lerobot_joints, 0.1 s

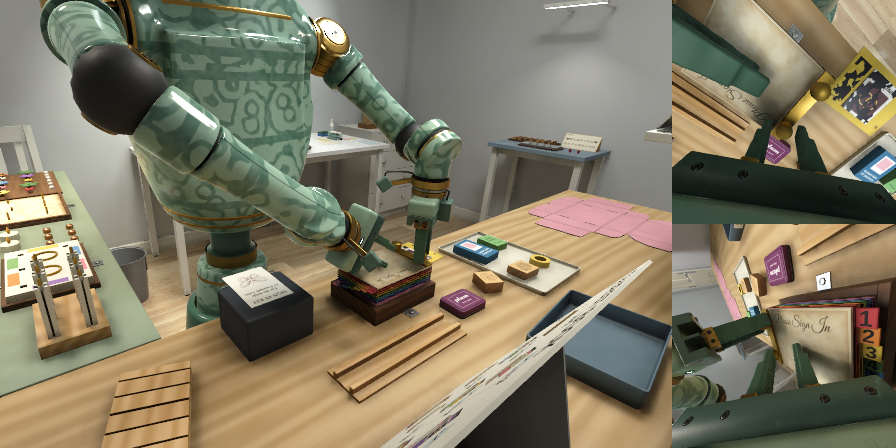R joints 83 8 -126 87 -138 -6 -53, 392 134 896, -1 84 -54, -1 -54 -84, 25. L joints 40 35 -48 104 94 -128 -60, 425 205 893, 0 1 -100, -43 90 1, 33. Torso joints 390. Base. Camera 834 -365 1212, -71 60 -36, 64 77 3
{"right_j1.pos": 82.6, "right_j2.pos": 8.5, "right_j3.pos": -125.6, "right_j4.pos": 86.7, "right_j5.pos": -138.2, "right_j6.pos": -6.4, "right_j7.pos": -52.6, "right_grip.pos": 23, "left_j1.pos": 39.6, "left_j2.pos": 34.7, "left_j3.pos": -47.9, "left_j4.pos": 104.4, "left_j5.pos": 94.3, "left_j6.pos": -128.2, "left_j7.pos": -60.4, "left_grip.pos": 30, "t1.pos": 390.5, "forward.pos": 0.0, "left.pos": 0.0, "turn_left.pos": 0.0}

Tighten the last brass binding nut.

{"right_j1.pos": 82.6, "right_j2.pos": 8.4, "right_j3.pos": -125.8, "right_j4.pos": 86.7, "right_j5.pos": -138.1, "right_j6.pos": -6.2, "right_j7.pos": -52.5, "right_grip.pos": 24, "left_j1.pos": 40.6, "left_j2.pos": 35.1, "left_j3.pos": -48.9, "left_j4.pos": 104.2, "left_j5.pos": 95.1, "left_j6.pos": -127.9, "left_j7.pos": -30.3, "left_grip.pos": 30, "t1.pos": 389.5, "forward.pos": 0.1, "left.pos": 0.0, "turn_left.pos": 0.0}
